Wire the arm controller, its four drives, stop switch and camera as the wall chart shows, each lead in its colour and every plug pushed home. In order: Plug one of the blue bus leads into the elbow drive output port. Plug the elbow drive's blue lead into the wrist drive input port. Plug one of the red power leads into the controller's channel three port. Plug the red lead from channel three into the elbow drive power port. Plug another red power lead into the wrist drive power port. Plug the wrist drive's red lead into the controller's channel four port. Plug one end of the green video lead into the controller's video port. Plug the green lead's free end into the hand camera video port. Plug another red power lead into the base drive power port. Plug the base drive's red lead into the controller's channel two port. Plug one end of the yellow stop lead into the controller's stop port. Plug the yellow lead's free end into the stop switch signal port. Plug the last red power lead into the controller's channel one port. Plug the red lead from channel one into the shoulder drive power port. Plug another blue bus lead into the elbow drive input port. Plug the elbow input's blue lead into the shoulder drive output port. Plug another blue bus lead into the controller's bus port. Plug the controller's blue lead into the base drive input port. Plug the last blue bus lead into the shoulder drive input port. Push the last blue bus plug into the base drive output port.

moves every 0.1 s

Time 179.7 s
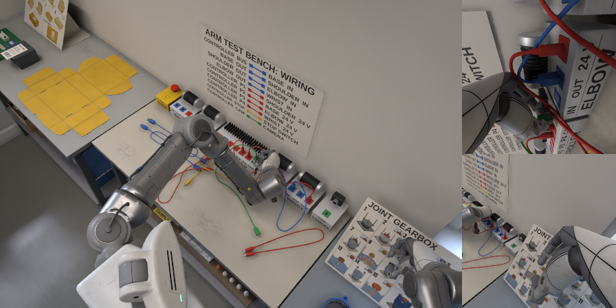C552 R605735341468594513537500593010t517532622i518570624m507547581r489543571e584686226 L527796470442553562430507429003t516463634i517437636m507451568r489453560e470713434

L498502500t504465484i507535482
L498503500t505463482i508536480
L497504500t505463483
L497504501t505464483
L497505501t505464483
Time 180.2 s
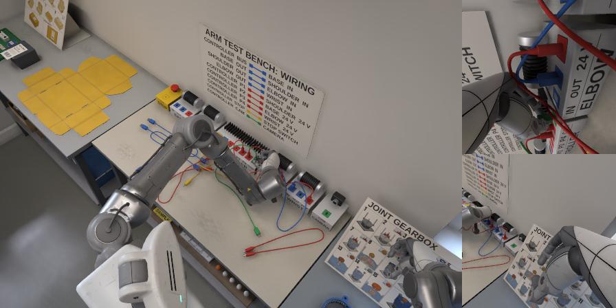C552 R605735340468594513537500593010t517532622i518570624m507547581r489543571e584686226 L527796470442553562430507429002t516462634i517437636m507451568r489453560e470713434

L497506501t505463482
L497508501t505463482
L497509502t505463483
L496509502t505464483
L496509502t505463483
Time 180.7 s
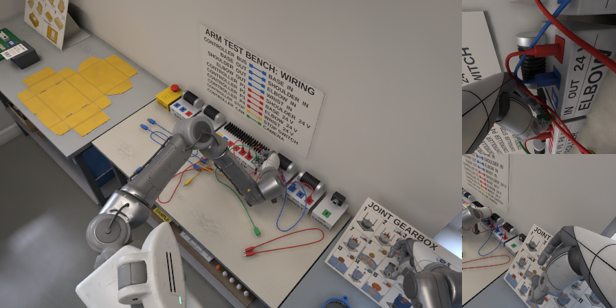C552 R605735340468594513537500593010t517532622i518570624m507547581r489543571e584686227 L527797470442553562430507429002t516462634i517437636m507451568r489453560e470714434

L496509502t505463483
Lt505463483
Lt505463482
Lt505463483
Lt505463483
Rt500499502i500502502 Lt505463483
Rt498492508i498512509 Lt505463483
Rt495476513i498527512 Lt505463483
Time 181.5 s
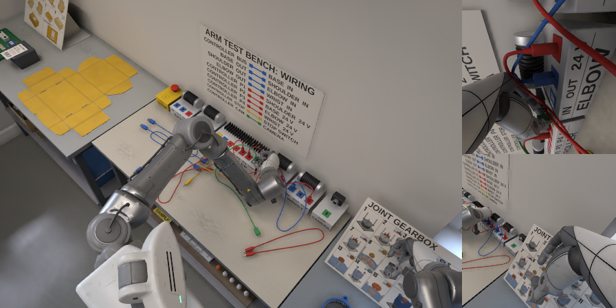C552 R605735340468594513537500593015t516529625i517575628m507547581r489543571e584686227 L527797470442553562430507429002t516462634i517437636m507451568r489453560e470715434

Rt494467509i499533507 Lt505463483
Rt495469501i501526500 Lt505463483
Rt497481498i501514498 Lt505463483
Lt505463483
Lt505463483
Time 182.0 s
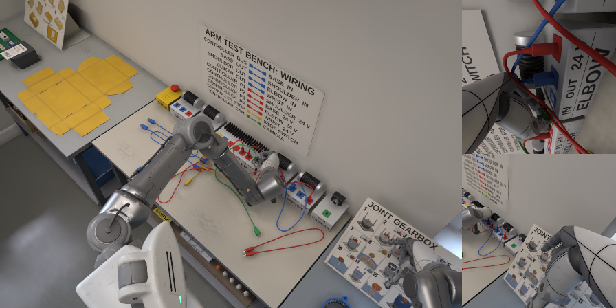C552 R605735340468594513537500593073t509490633i517612634m507547581r489543571e584686227 L527797470442553562430507429002t516462634i517437636m507451568r489453560e470715434

Rt500502500 Lt505463483
Rt501505501i500496501 L498504500t504468485i507532484m500501501r500501501
Rt501508500i499493501 L498501499500500500500t501484494i503516493m500500502r500502505
Rt502509500i500491500 L498499499t499502499i500498499m500503508r500503509
Rt502510500i500491500 L498499499t499507500i500493500m500501507r500501507
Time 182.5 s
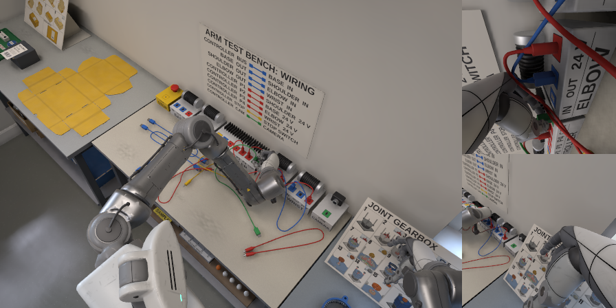C552 R605735341468594513537500593060t510499634i516604635m507547581r489543571e584686227 L527797470442553562430507429003t516463634i517435635m507452571r489455565e470714435

Rt502510500i500491500 L498497498t498508500i499493500r500501506
Rt502510500i500490500 L498495498i499494500m500500502
Rt502511500i500490500 L500492496t500502500i500498500m500500502
Rt502511500i500490500 L504489492i500501500m500500502e508493495
Rt502511500i500490500 L505483488i500501500m500500502
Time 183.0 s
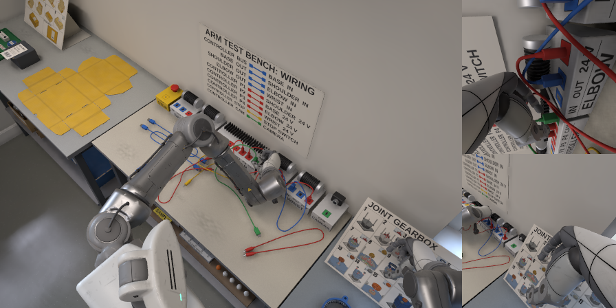C552 R605735341468594513537500593035t513516634i516588635m507547581r489543571e584686226 L528794468443553562430507429013t515470634i517428635m507453577r489456571e470712434

Rt501509500i500489500 L504476485m500500502
Rt501507500i500489500 L498469484497501497500m500500502
Rt501506500i500489500 L490465484493503494500m500500502
Rt501506500i500495500 L482466488490504491500e464468512
Rt500502500i500496500 L478469493487504489500
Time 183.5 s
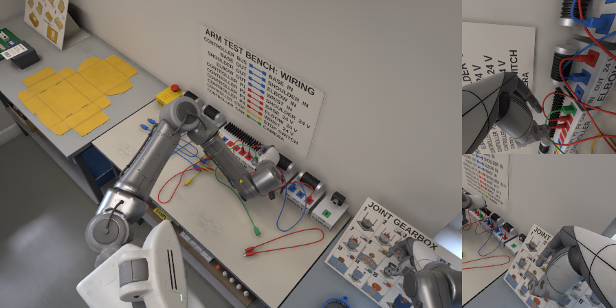C552 R605735341468594513537500593015t515528634i516572635m507547581r489543571e584686226 L525777459452566558427507432013t515470634i517429635m507453580r489456571e461698437

Rt500502500 L478473496486504489500
Rt500502500i500496499m500500499 L479476497485505489500
Rt501511498i502488497m500500497r500500498 L480477498485505489500
Rt500501500i500501500m499500500r500500501 L479478499485505489500
Rt500504499i500497499m499500500r500500499 L479479499485505489500
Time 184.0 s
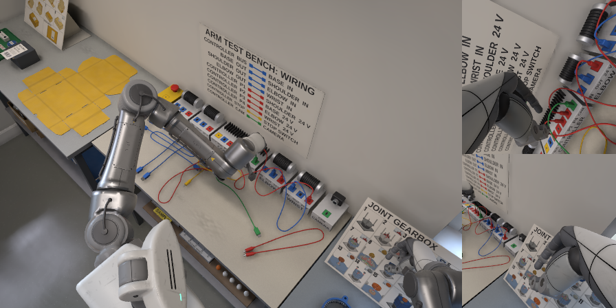C552 R605735341468594513537500593006t516534633i517566634m507547579r489543571e584686226 L515765457473587541421505438013t515470634i517429635m507453580r489456571e430688443

Rt499496501i498506501m500500502r500500501 L479480499484505489500e447492498
Ri499504501 L479481500484505490500e449492495
L480481500484505490500e450495493
L480481501484505490500e454495490
L480481501484505491500e457496489
